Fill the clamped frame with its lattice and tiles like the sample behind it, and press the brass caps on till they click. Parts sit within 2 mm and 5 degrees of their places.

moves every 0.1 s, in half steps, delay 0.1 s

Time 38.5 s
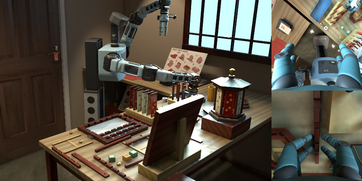C518 R599684719499600500573501569022t518481631i519519631m481519631r481481631e524616707 L553564807500600500486500401112t519566631i519434631m481434631r481566631e501542853

Rt500503500i500497500m500497500r500503500
R496502501t500505498i500492497m500492497r500509497
Rt500499501i500501501m500501501r500499501
Rt500503499i500495499m500495499r500505499
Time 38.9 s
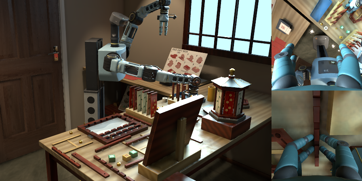C518 R599685719500600500573500569013t518485630i519514630m481514630r481486630e524617708 L553564807500600500486500401112t519566631i519434631m481434631r481566631e501542853

Rt500508497i500487495m500487495r500513495
Rt500514494i500479490m500479490r500521490
Rm500480490r500521490
Rt500512495r500520490
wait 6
R497490502
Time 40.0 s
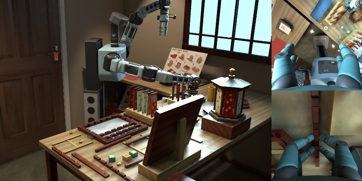C518 R599686719500600500573500569008t518487629i519512629m481512629r481488630e524617707 L553564807500600500486500401112t519566631i519434631m481434631r481566631e501542853

R497478502
R496456501
R494430502
R488398500
